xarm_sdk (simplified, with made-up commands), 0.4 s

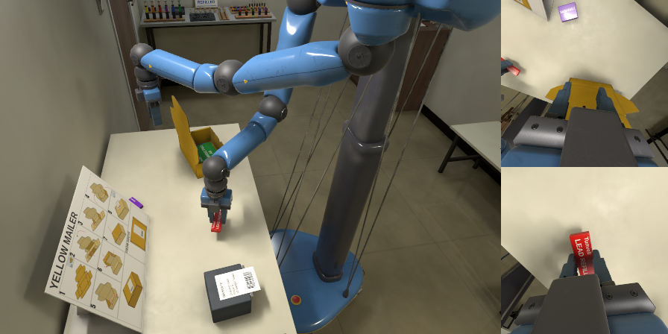R 411 105 58, 0 0 -100, 96 -27 0, 31. L 590 -192 292, 0 0 -100, 29 -96 0, 50. Base. Camera 449 859 929, -15 -75 -65, -98 18 2
right.set_servo_cartesian([410.6, 104.6, 57.7, 179.9, -0.2, 74.1])
right.set_gripper_position(284)
left.set_servo_cartesian([589.8, -192.1, 292.0, 179.9, 0.0, 17.0])
left.set_gripper_position(449)
base.move(0.0, 0.0, 0.0)

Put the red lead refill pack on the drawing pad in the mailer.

right.set_servo_cartesian([410.7, 103.2, 63.8, 179.9, -0.1, 73.4])
right.set_gripper_position(260)
left.set_servo_cartesian([589.9, -192.0, 292.0, 179.9, 0.1, 17.0])
base.move(0.1, -0.2, 0.0)
